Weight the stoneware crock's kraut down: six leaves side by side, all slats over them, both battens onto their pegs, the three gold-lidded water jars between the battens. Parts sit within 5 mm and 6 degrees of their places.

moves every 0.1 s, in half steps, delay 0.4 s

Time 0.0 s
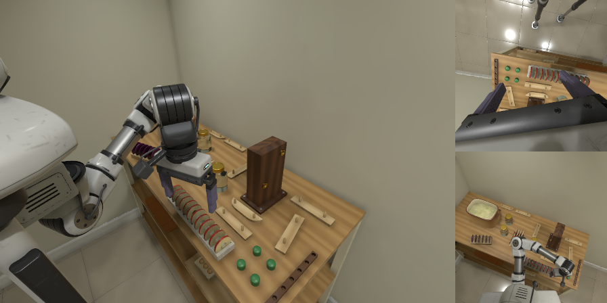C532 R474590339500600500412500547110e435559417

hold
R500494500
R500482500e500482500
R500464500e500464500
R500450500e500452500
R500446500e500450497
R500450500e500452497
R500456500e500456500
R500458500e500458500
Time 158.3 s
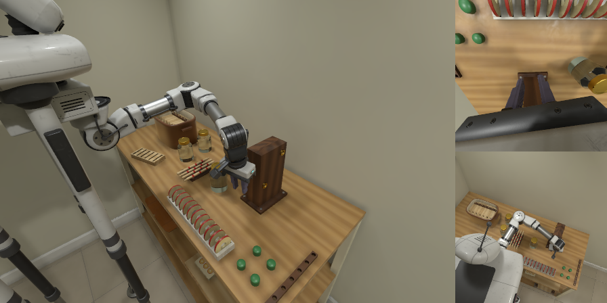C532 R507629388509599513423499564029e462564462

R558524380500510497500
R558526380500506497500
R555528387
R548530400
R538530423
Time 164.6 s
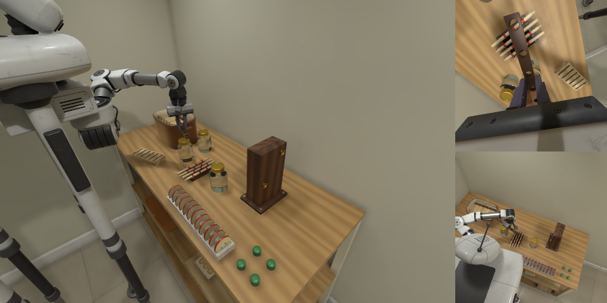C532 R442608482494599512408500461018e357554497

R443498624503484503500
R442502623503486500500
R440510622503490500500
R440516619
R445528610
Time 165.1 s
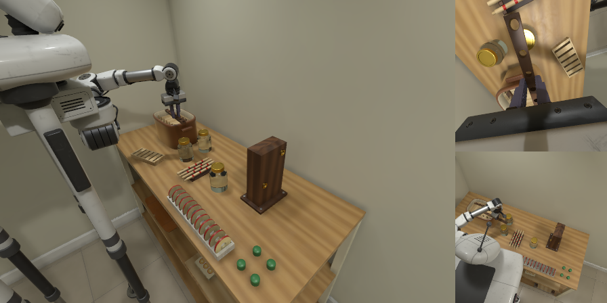C532 R428606513491599513417500444018e344556492

R452538594
R467546565
R482548538
R496540516
R502528504
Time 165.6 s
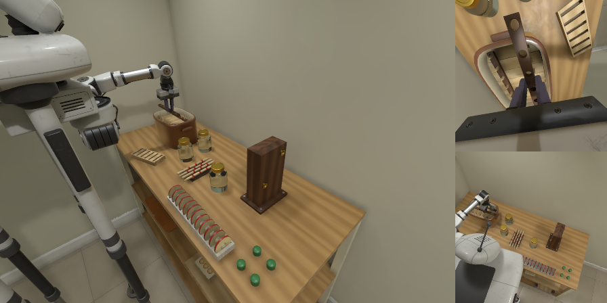C532 R412609546489599513422500438018e341561491

R503516500
R501510499
hold
hold
hold
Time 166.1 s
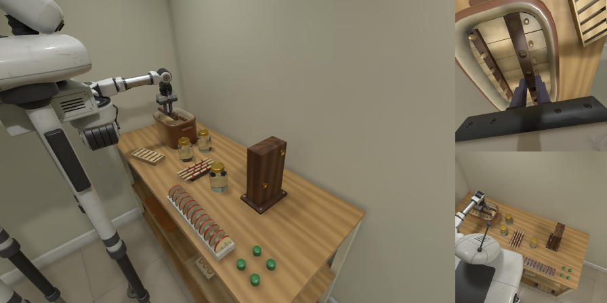C532 R408618553489599513422500438018e341565492

R488510492499498499500
R479520484
R480530487
R490530493
R499530499
R500526500
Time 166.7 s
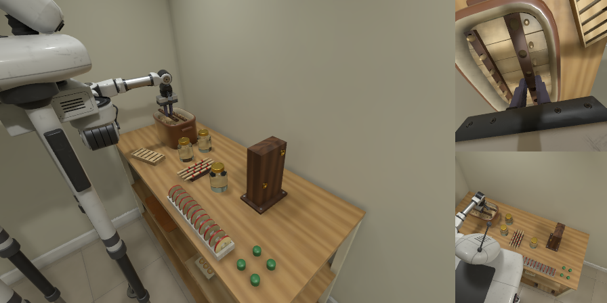C532 R408620552490599513422500438018e340566492

R500524500
R500526500
R500524500
R500520500
R500512500
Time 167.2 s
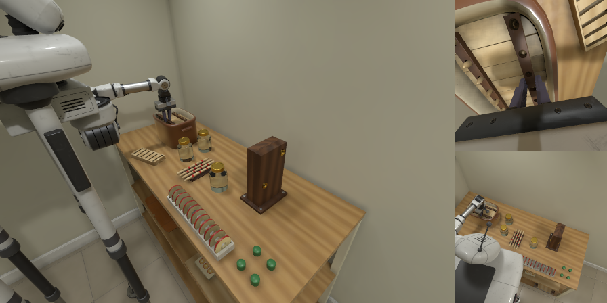C532 R405627550490599513422500437018e337569490

hold
hold
R500502500500500500510
hold
hold
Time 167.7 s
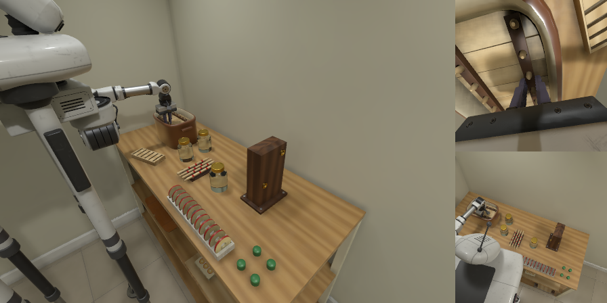C532 R405632550490599513422500437018e337572490

hold
hold
R500498500
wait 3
R500480500
R500460500e497490497
R503438494499496499500e501478499
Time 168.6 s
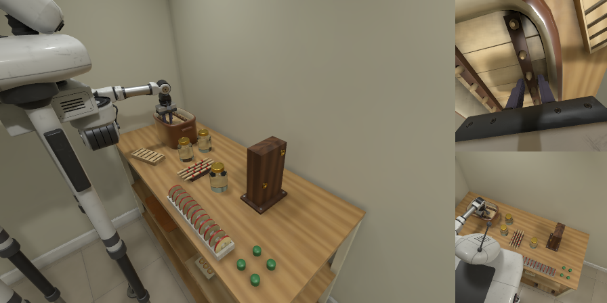C532 R405632550490599513422500437028e337572490

R511430483500490497517
R529426453500474494500
R546432426498458490540
R561452404495444487534
R566470395495436487526
R572490389494430489500
